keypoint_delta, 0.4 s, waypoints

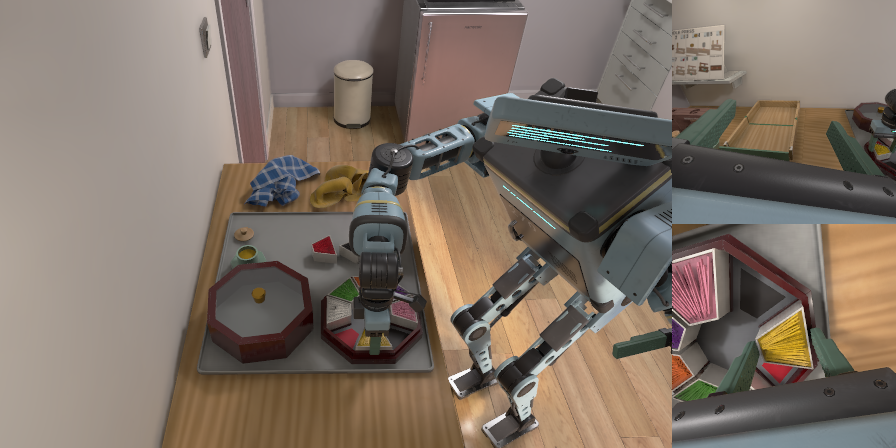R 85 916 651, 1 100 0, 1 0 -100, 64. L 412 582 347, -97 7 -21, -18 30 94, 110. Base. Camera 970, 0 67 74, 100 0 0

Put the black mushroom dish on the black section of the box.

R500486502499499507501499493 B500500500
